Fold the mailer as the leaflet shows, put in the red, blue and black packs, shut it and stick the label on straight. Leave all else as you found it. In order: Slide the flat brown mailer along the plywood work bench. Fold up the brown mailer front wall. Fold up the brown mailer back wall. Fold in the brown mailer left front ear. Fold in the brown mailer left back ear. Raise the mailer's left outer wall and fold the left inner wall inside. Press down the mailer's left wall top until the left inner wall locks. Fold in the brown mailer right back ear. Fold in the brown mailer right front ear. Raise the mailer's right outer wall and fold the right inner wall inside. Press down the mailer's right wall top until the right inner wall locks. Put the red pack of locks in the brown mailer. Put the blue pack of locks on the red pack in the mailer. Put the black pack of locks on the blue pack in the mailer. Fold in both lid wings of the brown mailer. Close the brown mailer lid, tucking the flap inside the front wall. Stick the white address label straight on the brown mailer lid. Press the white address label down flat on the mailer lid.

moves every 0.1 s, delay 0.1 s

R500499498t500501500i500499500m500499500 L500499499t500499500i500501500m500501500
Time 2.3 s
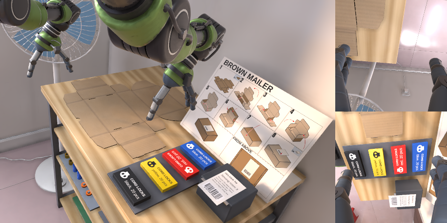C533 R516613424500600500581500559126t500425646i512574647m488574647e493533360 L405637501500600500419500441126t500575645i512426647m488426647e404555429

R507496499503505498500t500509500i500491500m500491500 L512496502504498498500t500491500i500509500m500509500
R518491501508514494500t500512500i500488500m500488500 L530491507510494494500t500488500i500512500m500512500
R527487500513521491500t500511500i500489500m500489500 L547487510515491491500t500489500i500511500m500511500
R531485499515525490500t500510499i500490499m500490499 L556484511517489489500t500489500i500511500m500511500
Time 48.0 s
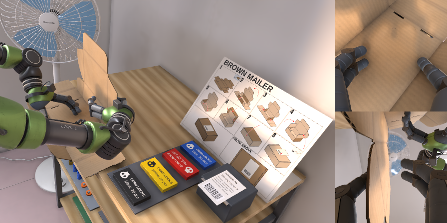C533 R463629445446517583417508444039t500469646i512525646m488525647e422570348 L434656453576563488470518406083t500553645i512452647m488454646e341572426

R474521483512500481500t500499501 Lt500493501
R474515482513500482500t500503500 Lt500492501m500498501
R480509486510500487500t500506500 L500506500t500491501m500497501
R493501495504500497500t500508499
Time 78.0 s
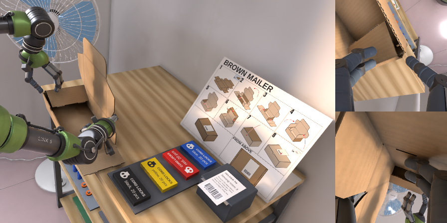C533 R461653448480548585421543457045t500468646i512530647m488530647e418571350 L411640475535594500406535504050t500534645i512467647m488467646e339573423

L501504490496461485500
Ri500517501 L503504489496461485500
L503504490496466487500
L503503494498478491500t500494500i500504500m500504500
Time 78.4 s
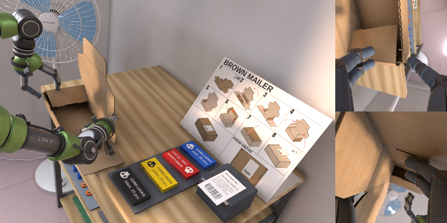C533 R461653448480548585421543457045t500468646i512530647m488530647e418571350 L411641472547587513419548466054t500536645i512465647m488465646e332573418

L503502498499488495500t500497500i500503500m500503500
L504501501t500494499i500505499m500504500
Ri500517502 L504501503500499499500t500486497i500512498m500511498
L504501503501500499500t500499500i500501500m500501500
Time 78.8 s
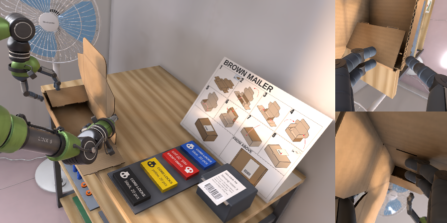C533 R461653448480548585421544457045t500468646i512531646m488530647e418571350 L412642471550584522432553449048t500533645i512468646m488468646e329573416

Rt500503499 L504500503t500492499i500505500m500505500
L503501502500500500500t500493499i500503500m500503500
L503503502499500501500t500497500i500501500m500501500
L502507501497500502500t500495500i500502500m500503500
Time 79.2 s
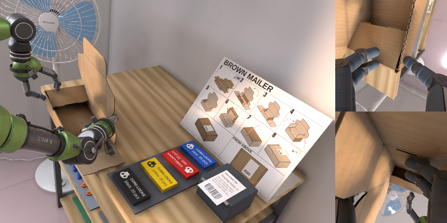C533 R461653448481548585421544457045t500468645i512531646m488530647e418571350 L413642472550584522433554450037t500528645i512474646m488474646e329573416

L501509501496500503500t500501501i500499501m500499501
L501510500
L501511500t500497500i500502500m500502501
L501510501498501502500t500496499i500503499m500504501
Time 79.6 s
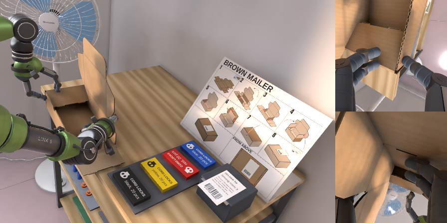C533 R461653448481548585421544457045t500468645i512530647m488530647e418570350 L413642472549585520432552448036t500527645i512474646m488473645e331573417

Rt500503500
hold
Ri500518502
hold
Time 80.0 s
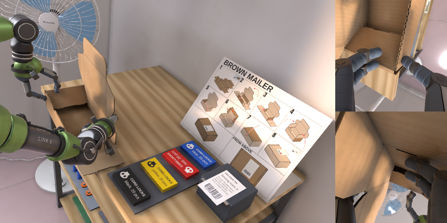C533 R461653448481548585421544457045t500468645i512530647m488530647e418570350 L413643472549585520431551449033t500525645i512477646m488472645e331573418

hold
hold
Lm500504501
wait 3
L502503503498500501500t500498500
L503498504499502501500t500501501i500499501m500498502
L503498503501508502500t500496499i500502500m500502501
L502501501504516504500
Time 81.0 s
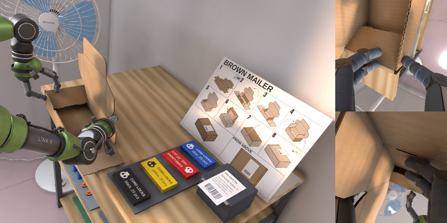C533 R461653448481548586421544457045t500468646i512531647m488530647e418570350 L413642472549585520431551449034t500526645i512477646m488473645e331573418

Rt500503499 L502504498506524506500i500503500
L502506496507529509500t500494499m500502500
L502507496505531511500i500502500
L503508497503531513500m500502500
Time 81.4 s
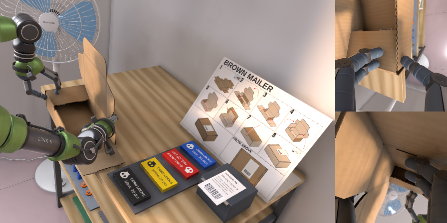C533 R461653448481548585421544457045t500468645i512531647m488530647e418571350 L413643471548587514419550470030t500524644i512479646m488473646e333573419

L504510498500531515500m500503500
L504511499499530516500t500497500i500502500m500504500
L504508500498522513500
Rt500503500 Lm500502500
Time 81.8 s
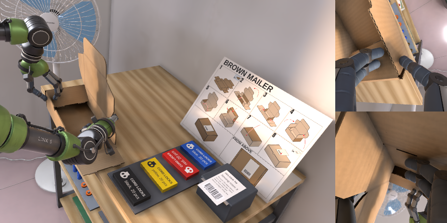C533 R461653448481548585421544457045t500468645i512531647m488530647e418570350 L414646470536593501407536503027t500522644i512480646m488475646e339573423

Lt500496499
Li500501499m500502499
Lt500495499i500502499m500503499
Lt500494499m500504499
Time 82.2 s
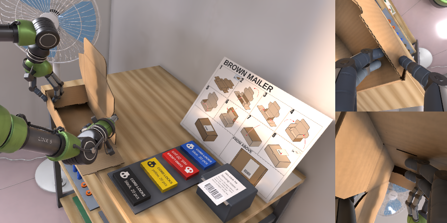C533 R461653448481548585421544457045t500468646i512530647m488530647e418570350 L414646470529595496405530512025t500521644i512482646m488476646e343572425

L501502501499500501500t500497499m500502500
L500502502497501502500t500501500i500499501m500499500
L499502504495502504500t500502500i500497501m500498500
L499501505494503505500t500504500i500496500m500496500
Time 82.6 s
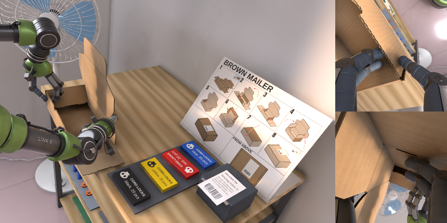C533 R461653448481548586421544458045t500468646i512531647m488530647e418570350 L414646470529596495405529512024t500520644i512483645m488477646e343572425

L498501506495503505500t500501500i500498500m500498500
L497501506497503505500t500502500i500497500m500498500
L497501506499504505500t500509501i500489501m500492501
L497500506500504505500t500511501i500488501m500491501
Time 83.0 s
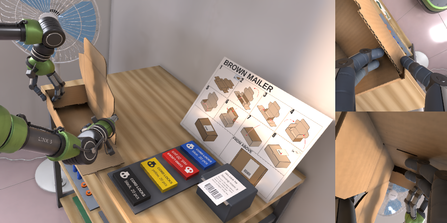C533 R461653448481548586421544458045t500469646i512531647m488530647e418571350 L413647471523597489404524513031t500524644i512480646m488472646e347571428

L498501506502508504500t500512501m500490501
L499501507504514503500t500507500m500493500
L502501509506523502500t500501500
L506502510507532501500t500497500m500499499
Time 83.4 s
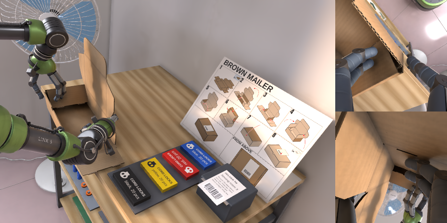C533 R461653448481548585421544457045t500469646i512531647m488530647e418571350 L412647473518598489405520522053t500536645i512469646m488462647e349571429

L511504509508538499500t500498500i500502500m500501500
L516506507508542498500t500495499i500505499m500505499
L516508505508539498500t500495499m500506500
L513509504506531498500i500505500
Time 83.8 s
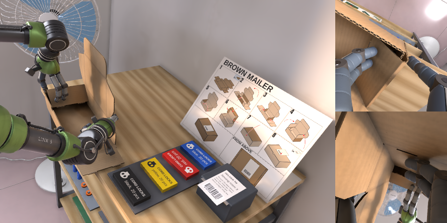C533 R461653448481548585421544457045t500469646i512531647m488530647e418571350 L415648476514599491422517560051t500534645i512470646m488462646e349571428

L508510503504521499500t500496500i500504500m500505500
L504512503503513500500t500497500i500504500m500504500
L501512503503507501500t500497500i500505500m500504500
L499511503502504502500t500497500m500503500
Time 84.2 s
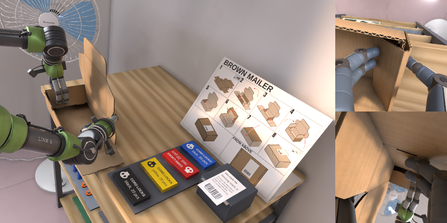C533 R461653448481548586421544458045t500469646i512531647m488530647e418571350 L419651477513599492444514582041t500528644i512473646m488468646e349571427

Rt500502500 L498510503503502502500t500498500
Rt500502500 L498509503504501503500
Rt500502499 L497508503505500503500
L497507503506499504500
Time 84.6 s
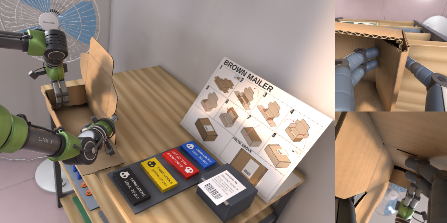C533 R461653448481548586421544458045t500468646i512531647m488530647e418570350 L419653478511599494448511585038t500526644i512472646m488470646e350571427

L497506504506499504500
L498503503507499504500t500497499i500506499m500504499
L499502502507500504500t500496499i500506499
Ri500517502 L499501502506500504500t500495499i500507499m500505499
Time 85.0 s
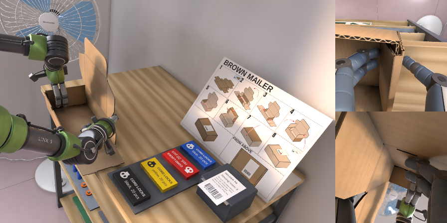C533 R461653448480548585421543457045t500468645i512531647m488530647e418571350 L418655479506600501447502585035t500525644i512476646m488471646e351570427

L498501503505500503500t500495499i500507499m500505500
L498501503503500502500t500495499i500507499m500505500
L498501503t500494499i500508498m500505499
L498501503t500494499i500509498m500505499
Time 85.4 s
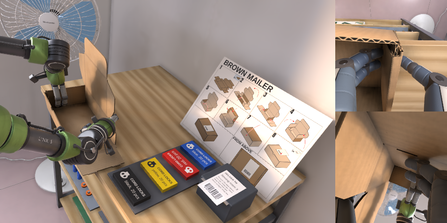C533 R461653448480548585421543457045t500468645i512531647m488530647e418571350 L417655480503600508447495585024t500520643i512480646m488477645e352570427

Rt500502500 L498501503499500500500t500494499i500509498m500505499
L497501504497500499500t500494498i500511497m500505499
L497501505496500497500t500494499i500512497m500506499
L496501505495500496500t500495499i500513497m500507499
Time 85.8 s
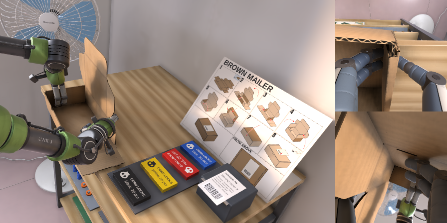C533 R461653448480548585421543457045t500468645i512531647m488530647e418571350 L417655481503600507447496585014t500513642i512481646m488481645e352570427

Rt500503500 L496500506493500495500t500495499i500514496m500508498
Ri500517501 L496500506492500495500t500495499i500516496m500509498
L496501506493500496500t500495498i500517495m500510497
Lt500495498i500517494m500511497
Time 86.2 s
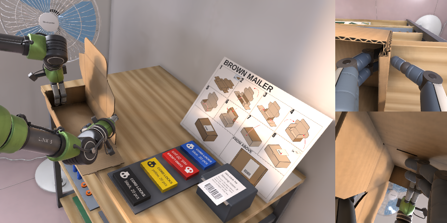C533 R461653448481548586421544458045t500468646i512531647m488530647e418571350 L417655481508600499447505585007t500507640i512483647m488482645e350570428

L497500504i500518493m500512496
Lt500496498i500519493m500513496
Rt500502500i500516502 Lt500496498i500520492
Lt500495497m500514495
L497500503t500494497i500521492
L498500502503499502500m500515495
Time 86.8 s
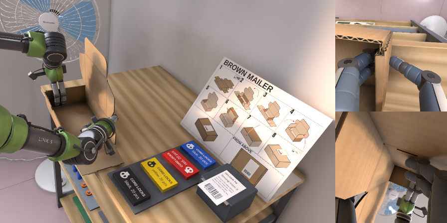C533 R461653448481548586421544458045t500469646i512531647m488530647e418570350 L417655481510599495447509584004t500504640i512484647m488483645e350570428

L498499501506499504500t500493496i500522491m500515494
L499499500508500505500t500492496m500516494
Ri500515502 L499500500508500506500t500491495
Rt500502499 L499500500508500506500t500490494i500522490
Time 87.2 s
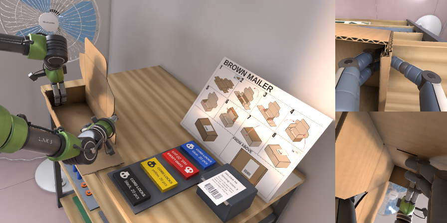C533 R461653448481548586421544458045t500469646i512531647m488530647e418571350 L417655481507600502447502585004t500505640i512485647m488484645e351570428

L499500501508500506500t500489494i500522490m500516494
L499500501508500506500t500488493i500523490m500516493
L499501501508500505500t500487493m500516493
L499501501508500505500t500486492i500524489m500517493
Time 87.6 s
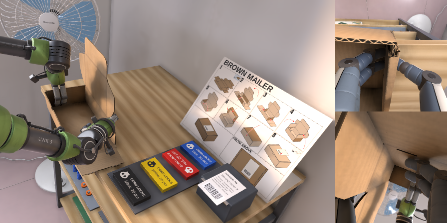C533 R461653448481548586421544458045t500468645i512531647m488530647e418571350 L417655481500599511447491584004t500506640i512485647m488485645e353570427

L498501501508500505500
hold
hold
hold
